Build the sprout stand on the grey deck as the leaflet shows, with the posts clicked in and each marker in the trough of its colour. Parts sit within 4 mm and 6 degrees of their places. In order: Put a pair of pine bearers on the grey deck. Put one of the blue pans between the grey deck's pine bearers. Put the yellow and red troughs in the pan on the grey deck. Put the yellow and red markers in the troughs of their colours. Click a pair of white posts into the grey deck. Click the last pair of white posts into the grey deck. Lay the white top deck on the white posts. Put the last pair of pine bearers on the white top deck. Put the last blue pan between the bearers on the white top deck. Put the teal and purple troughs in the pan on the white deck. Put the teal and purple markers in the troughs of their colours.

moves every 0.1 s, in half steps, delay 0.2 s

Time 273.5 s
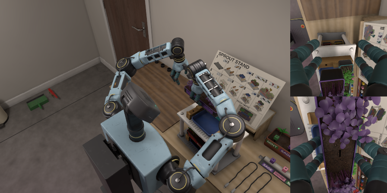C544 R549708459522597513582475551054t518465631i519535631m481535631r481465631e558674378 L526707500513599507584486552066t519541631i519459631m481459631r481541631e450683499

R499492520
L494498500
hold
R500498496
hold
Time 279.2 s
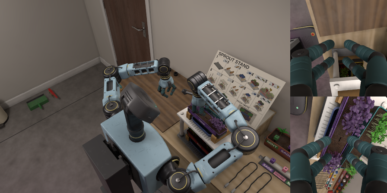C544 R543713440518598512542482589026t518479630i519521631m481522631r481479631e566677367 L503746503504600502588495548016t519517630i519485630m481484630r481515630e424699502

R464510487484414498500t500500501i500501501m500501501r500499501 L468566493498502504500
R468522489484416498500t500503499i500495499m500495499r500505499 L480542495
R474530489484416500500t500497502i500504502m500504502r500496502 L490522494m500499501
R476536491484414498500e504522508 L496508496500502502500
R478538491486414500500
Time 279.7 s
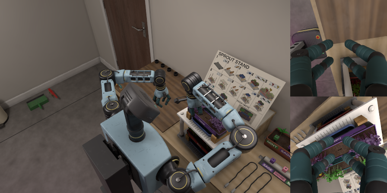C544 R536714438514599509488492599014t518484630i519514630m481515629r481485629e566679369 L496761502501600500589499546019t519518631i519483631m481482630r481518631e419702501

R476540491486414500500r500498501
R478540491488414500500
R478540491488414500500i500501500
R478538493490414502500
R478540493490414502500
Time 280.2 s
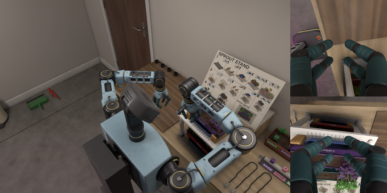C544 R531723437509599506427503569019t518482631i519517631m481518631r481482631e567685371 L496762501500600500589500546020t519518631i519482631m481482631r481518631e419702501

R478540491492412504500e502526506
R478540491492412504500
R478540491494412504500
R478538491494416504500
R478538493494418504500
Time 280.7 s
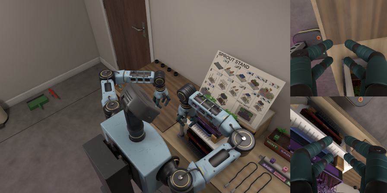C544 R526731436504600503402504518020t518482631i519518631m481518631r481482631e567690372 L496762501500600500589500546020t519518631i519482631m481482631r481518631e419702501

R480534493494428504500
R484528492496442502500
R490518494498460502500
hold
hold
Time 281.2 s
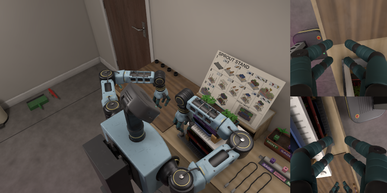C544 R522739434501600500408500460020t518482631i519518631m481518631r481482631e567696374 L496762501500600500589500546020t519518631i519482631m481482631r481518631e419702501

hold
hold
hold
B501504501
B501511502
B502519504
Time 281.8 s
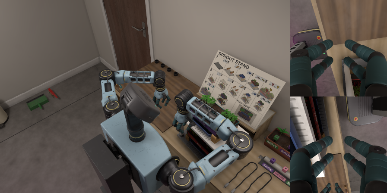C544 R521740434500600500411500454020t518482631i519518631m481518631r481482631e567697374 L496762501500600500589500546020t519518631i519482631m481482631r481518631e419702501

B503527506
B505534509
B505541510
B506547511
B506553512
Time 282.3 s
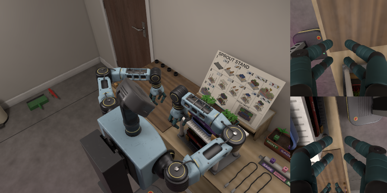C544 R514740446500600500412500453020t518482631i519518631m481518631r481482631e559697390 L487762513500600500588500548020t519518631i519482631m481482631r481518631e408702513

B507557513
B507561514
B508564515
B508566516
B508566516
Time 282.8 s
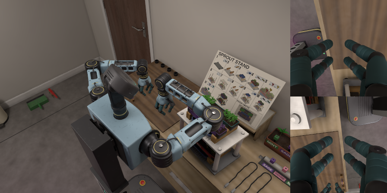C544 R495740474500600500414500449020t518482631i519518631m481518631r481482631e543697421 L465762539500600500586500552020t519518631i519482631m481482631r481518631e386702536

B507566515
B507565515
B507563515
B507559514
B507555513
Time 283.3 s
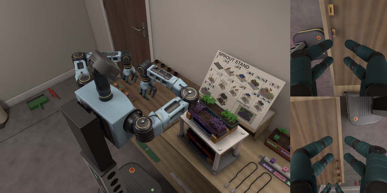C544 R472740505500600500417500444020t518482631i519518631m481518631r481482631e522697455 L438762569500600500583500556020t519518631i519482631m481482631r481518631e359702561

B506551512
B506545511
B505538509
B504531507
B503524505
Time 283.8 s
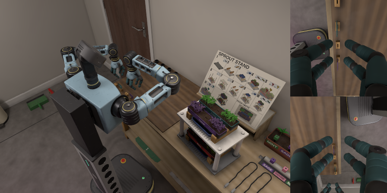C544 R453740528500600500420500441020t518482631i519518631m481518631r481482631e509697475 L417762589500600500580500560020t519518631i519482631m481482631r481518631e342702576

B502516504
B501508502
hold
hold
hold
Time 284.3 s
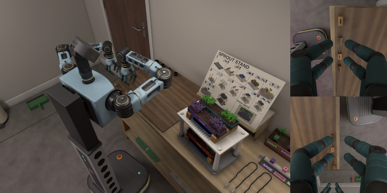C544 R445740537500600500421500439020t518482631i519518631m481518631r481482631e501697486 L407762598500600500579500561020t519518631i519482631m481482631r481518631e333702584

hold
hold
hold
hold
hold
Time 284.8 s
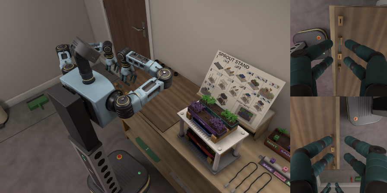C544 R445740537500600500421500439020t518482631i519518631m481518631r481482631e501697486 L408762598500600500579500561020t519518631i519482631m481482631r481518631e332702584

R500518504 L504514492
R496538514 L508534490500502500500
R495566526 L514558484
R493586534 L519574481500504500500
R493602540 L521580479
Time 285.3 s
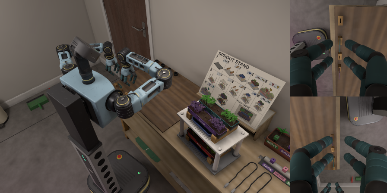C544 R445744538500600499421500439020t518482631i519518631m481518631r481482631e500699488 L408766597500600500580500561020t519518631i519482631m481482631r481518631e334703584

R491610542 L519578479
R491614542 L515566482500502500500
R491614544 L512550484
R493608540e467546521 L508530490
R493598538e467540519
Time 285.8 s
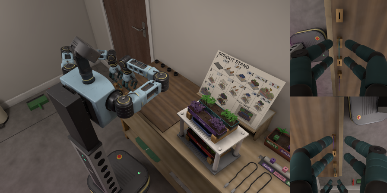C544 R443765548500600499421499439020t518482631i519518631m481518631r481482631e494710493 L412781594499600500581501559020t519518631i519482631m481482631r481518631e339708586

R495578528e472530515 L502502496
R495558522
R496532510
R498514504
hold
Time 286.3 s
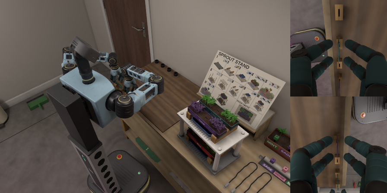C544 R442783555500600499421499439020t518482631i519518631m481518631r481482631e488716496 L413784593499600500581501559020t519518631i519482631m481482631r481518631e340709586

hold
hold
R492508508502500500500 L508510486
R487520518502498502500 L515520478502500498500
R487530518 L515530476
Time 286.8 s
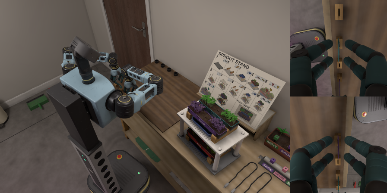C544 R442784555500600500421500439020t518482631i519518631m481518631r481482631e488717496 L413784593500600500581500559020t519518631i519482631m481482631r481518631e340709586

R490534512 L510534484
R496532502 L504532492
R498528498 L502528494
R500518498 L500518496
hold
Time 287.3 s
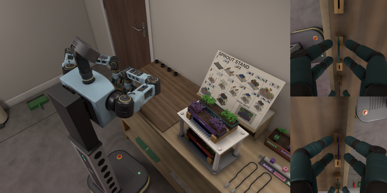C544 R440791558499600500421500438020t518482631i519518631m481518631r481482631e484720498 L415791590500600500581500559020t519518631i519482631m481482631r481518631e343712587

hold
Rt500506500i500495500m500496500r500505500 Lt500496500i500504500m500505500r500496500
L500498498
Rt500506500i500495500m500496500r500505500 Lt500496500i500504500m500505500r500496500
Rt500506500i500495500m500496500r500505500 Lt500496500i500504500m500505500r500496500
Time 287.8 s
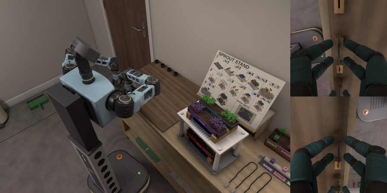C544 R440793559499600500421500438013t518486631i519515631m481515631r481485631e484721498 L415793590500600501581499559014t519515631i519485631m481485631r481515631e343712587

Rt500506500i500495500m500496500r500505500 Lt500496500i500504500m500505500r500496500
Rt500506500i500495500m500496500r500505500 Lt500496500i500504500m500505500r500496500
Ri500495500m500496500r500505500 Lt500496500i500504500m500505500r500496500
Rt500501499i500497500m500496500r500505500 Lt500496500i500504500m500505500r500496500
Ri500500499m500495500r500504500 Lt500496500i500504500m500504500r500496500
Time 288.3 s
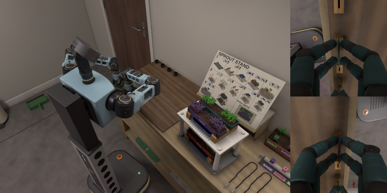C544 R440793559499600500421500438000t518494632i519509631m481510631r481492631e484721498 L415793590500600501581499559003t519509631i519490631m481491631r481510631e343712587

Rt500503499i500497499m500499500r500502500 Lt500496500i500505500m500501499r500501500
Rt500511495i500486493m500488494r500512493 Lt500496498i500506497m500508496r500493497
Rt500518491i500475486m500478486r500524485 Lt500489494i500518490m500520489r500481490
Rt500521488i500469480m500471481r500530480 Lt500482489i500527482m500528482r500472483
Rr500528481 Lt500482489i500528481m500529481r500471481
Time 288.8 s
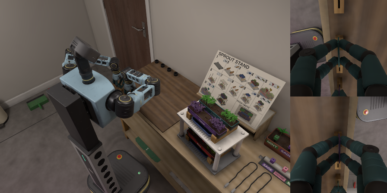C544 R440793559499600500421500438000t518495631i519508631m481507631r481495631e484721498 L415793590500600501581499559000t519506631i519493631m481495631r481508631e343712587

hold
hold
R500496496 L500496498
R500480496 L500480498
R500462496 L502460498e496482502
R502438494 L506434494e496476502
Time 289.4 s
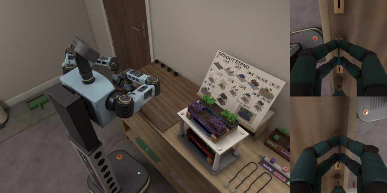C544 R440792559499600500421500438000t518496631i519507631m481507630r481495630e484721498 L415792590500600500581499559000t519506630i519494630m481495631r481507630e343712587

R504418490 L516416490500498500500e502474504
R513402474500498500500 L539404481e526476509
R521392459 L563402470500496500500e550476515
R528386445500496500500 L581400462e575472518
R530384439500496500500e551448465 L589400457500496502500
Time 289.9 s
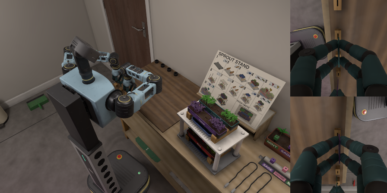C544 R441778556499600501422500438000t518496631i519507631m481507630r481495630e490713496 L419778588501600501580499560000t519506630i519494630m481495631r481507630e345707588

R528382437498494500500e547444463 L589400457500496502500
R528380437 L587398458498496500500
R528382437498496500500 L587400458498496500500
R528382437498496500500 L587398458500496498500
R528382437498494500500 L589398457500496498500
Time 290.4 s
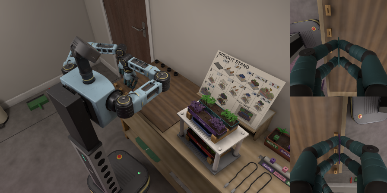C544 R446756546499600501423500436000t518496631i519507631m481507630r481495630e499704489 L435759581500600501579500562000t519506630i519494630m481495631r481507630e359701590

R528384437e527436455 L589398457500494498500
R526392441498496498500e523428453 L589400457
R525402447498496498500e515420454 L589400457500496500500
R519422459e509432460 L589400457500496500500
R513442470e507454468 L585402460
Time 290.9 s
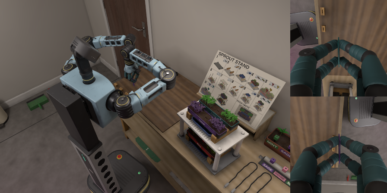C544 R453729532500600501425501433000t518496631i519507631m481507630r481495630e506689478 L456735572500600500576500565000t519506630i519494630m481495631r481507630e384691585

R505466482e503474482 L577410462502496498500
L565422468502496498500
L549442475
L534458483
L518476489
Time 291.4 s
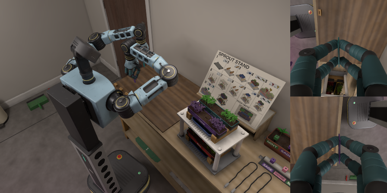C544 R455720527500600501426500433000t518496631i519507631m481507630r481495630e507682474 L473716565500600500574500567000t519506630i519494630m481495631r481507630e401681574

hold
L500496498
hold
hold
hold
hold
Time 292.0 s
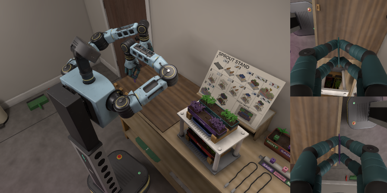C544 R455720527500600500426500433000t518496631i519507631m481507630r481495630e507682474 L477712563500600501574499567000t519506630i519494630m481495631r481507630e403680571

hold
R498500500 L496500500
hold
hold
R498498500
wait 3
R498496498t500519490m500472481 L498494498
R498482498e500484500 L498482498e502484498
R498464498e500466500 L498464498e502466498
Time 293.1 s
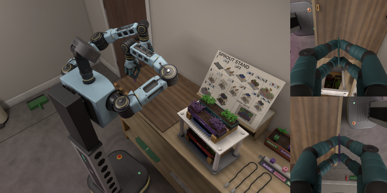C544 R455720527500600500426500433000t518496631i519507631m481507630r481495630e506682474 L476712563500600500574499567000t519506630i519494630m481495631r481507630e403680571

R496446498e500450500 L496446498e502450498
R496436498e500444500 L496436498e504444496
R496436498e500444500 L496434498e504444496
R498444500e500448500 L498444500e504448498
R498462500e502458500 L498462500e502456502
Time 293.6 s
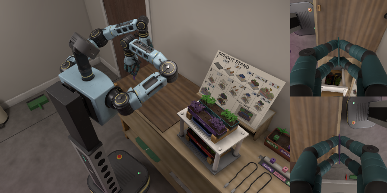C544 R455711527500600500426500433000t518496631i519507631m481507630r481495630e506672474 L476703563500600500574499567000t519506630i519494630m481495631r481507630e403670571

hold
hold
hold
hold
hold
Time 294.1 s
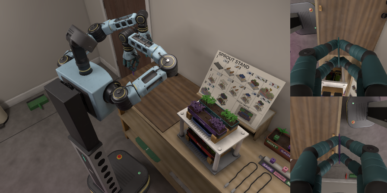C544 R455705528500600500426500433000t518496631i519507631m481507630r481495630e506667474 L476697563500600501574499567000t519506630i519494630m481495631r481507630e403665571

B500498500
R498498498 B500494499
Lt500484491i500528481r500471481 B499486497
B499478495
B498469493
B498462491
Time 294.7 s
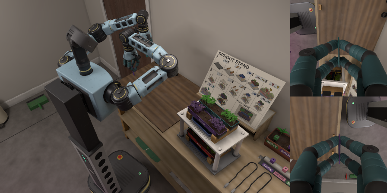C544 R456705526500600500426500433000t518496631i519507631m481507630r481495630e508667472 L478697562501600500574499567000t519506630i519494630m481495631r481507630e405665569

B497456490
B497450489
B497444488
B497440486
B496437485
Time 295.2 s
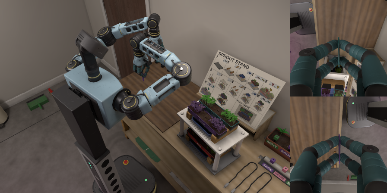C544 R475705507500600500423500436000t518496631i519507631m481507630r481495630e526667448 L498697542501600500577499564000t519506630i519494630m481495631r481507630e428665550

B496434485
B496431485
B496431485
B495431484
B495433485
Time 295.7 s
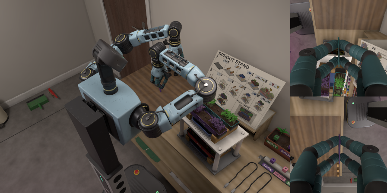C544 R501705478500600500420500440000t518496631i519507631m481507630r481495630e549667416 L525697511500600500580499560000t519506630i519494630m481495631r481507630e456665523

B496434485
B497438486
B497442487
B497447488
B497452489
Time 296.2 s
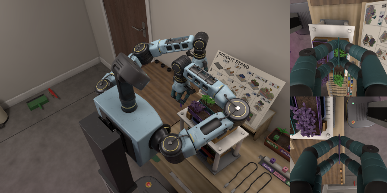C544 R522705449500600500417500444000t518496631i519507631m481507630r481495630e566667389 L549697482500600501583499556000t519506630i519494630m481495631r481507630e477665500

B497458491
B498465492
B499473494
B499481496
B499489498
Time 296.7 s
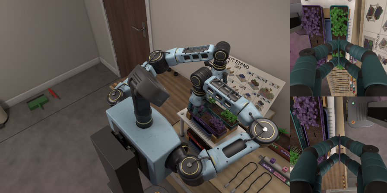C544 R538705427500600501415500447000t518496631i519507631m481507630r481495630e579667366 L566697459500600501585499553000t519506630i519494630m481495631r481507630e495665480

hold
hold
hold
Rm500471480
hold
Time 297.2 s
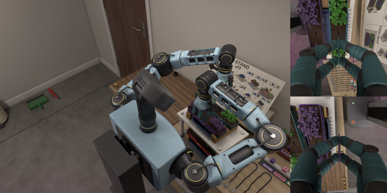C544 R541705423500600500415500448000t518496631i519507631m481507630r481495630e582667361 L569697454501600500585499552000t519506630i519494630m481495631r481507630e499665475

hold
hold
hold
hold
L498524498498502502500
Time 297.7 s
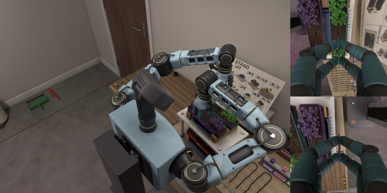C544 R542705423500600500415500448000t518496631i519507631m481507630r481495630e582667361 L569697454500600500585499552000t519506630i519494630m481495631r481507630e499665475

L500550494498504504500
L500574494496504504500
L500580494496504504500
L500570498
L498556498
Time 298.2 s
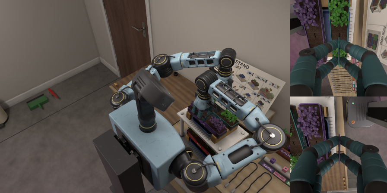C544 R542705423500600500415500448000t518496631i519507631m481507630r481495630e582667361 L570704453499600499586501550000t519506630i519494630m481495631r481507630e499668476

L496540498
L496528498
L496522498m500528482r500471480
L498520498
hold
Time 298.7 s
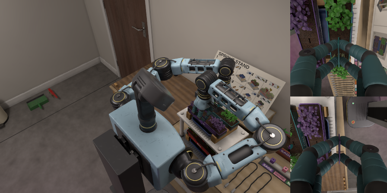C544 R541705423500600500415500448000t518496631i519507631m481507630r481495630e582667361 L570716453498600498587503550000t519506630i519494630m481495631r481507630e499675478

hold
L498506500
hold
hold
L498492500e502490496
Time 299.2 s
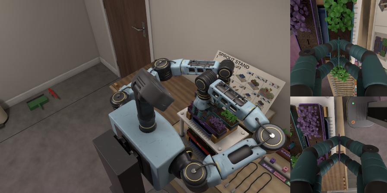C544 R541705423500600500415500448000t518496631i519507631m481507630r481495630e582667361 L570718453498600498587503550000t519506630i519494630m481495631r481507630e499675479

L500482500
L500480500
hold
L496498498
L496510498
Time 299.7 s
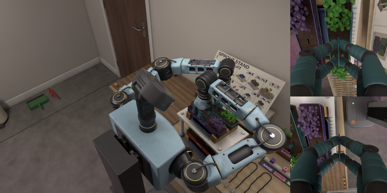C544 R542705423500600500415500448000t518496631i519507631m481507630r481495630e582667361 L570716453498600498587503550000t519506630i519494630m481495631r481507630e499673478

L498516500
L498518500
L498512500
hold
hold
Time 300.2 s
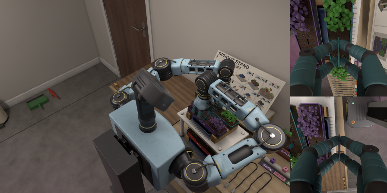C544 R542705423500600500415500448000t518496631i519507631m481507630r481495630e582667361 L570718453498600498587503550000t519506630i519494630m481495631r481507630e499675478

hold
L498512498
L498524498
L498534498
L496532500
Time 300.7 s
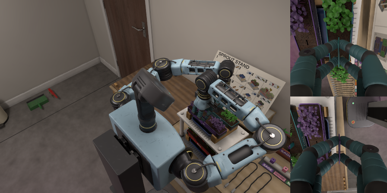C544 R541705423500600500415500448000t518496631i519507631m481507630r481495630e582667361 L570719453498600498587503550000t519506630i519494630m481495631r481507630e499675478

L496524500
hold
hold
hold
hold
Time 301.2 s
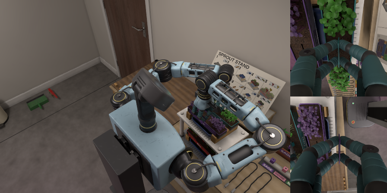C544 R542705423500600500415500448000t518496631i519507631m481507630r481495630e582667361 L570725453498600498587503550000t519506630i519494630m481495631r481507630e499678479

Lt500492496i500515492m500515492r500484491
Lt500499500i500499500m500499500r500500501
Lt500502500i500498500m500498500r500502500
Lt500504500i500496500m500496500r500504500
Lt500509500i500492500m500490500r500508500
Lt500509500i500492500m500490500r500509500
Lt500506501m500493500r500505501
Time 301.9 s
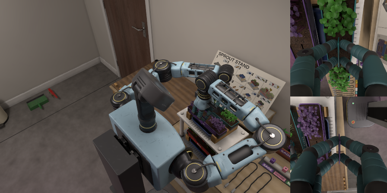C544 R542705423500600500415500448000t518496631i519507631m481507630r481495630e582667361 L570725453498600498587503550006t519511630i519489630m481490631r481511631e499678479

Lr500502500
hold
hold
L498486500
L498462500
R504500510 L484442510
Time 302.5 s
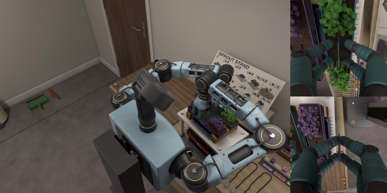C544 R542705423500600500415500448000t518496631i519507631m481507630r481495630e582667361 L570725453498600498587503550018t519517631i519483631m481483631r481516631e499678479

R517498532498500502500 L463430531e473466523
R532498559498498504500 L436432558e445470548
R544498585496498506500 L416440578e428476560
R547500591496498504500 L405454593e412488567
R542500581496498504500 L397466597e404498565
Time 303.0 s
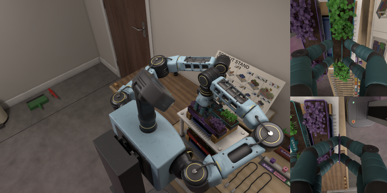C544 R545704429498600499415498447000t518496631i519507631m481507630r481495630e581667363 L564713459498600498587503550018t519517631i519483631m481483631r481516631e495673483

R530502557 L395480597e400504559
Rt500518490m500471479r500528480 L395492595e399510551
L404500585
R502498498 L420504572
L443506550
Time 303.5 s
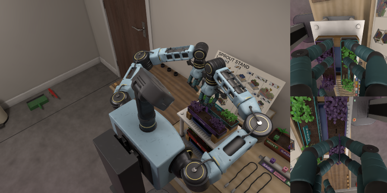C544 R552705442496600497416494446000t518496631i519507631m481507630r481495630e577668373 L541707481499600498587502550018t519517631i519483631m481483631r481516631e470673498

L469504527
hold
hold
hold
hold
